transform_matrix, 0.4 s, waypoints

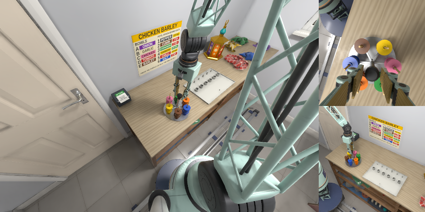R 523 32 195, 0 0 -100, 68 73 0, 44. Base. Camera 52 205 736, 58 -4 -81, -7 -100 0
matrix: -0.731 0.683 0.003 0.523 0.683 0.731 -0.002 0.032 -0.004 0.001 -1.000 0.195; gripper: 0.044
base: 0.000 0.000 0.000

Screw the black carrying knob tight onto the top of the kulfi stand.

matrix: -0.719 0.695 0.003 0.523 0.695 0.719 -0.003 0.031 -0.004 0.000 -1.000 0.195; gripper: 0.026
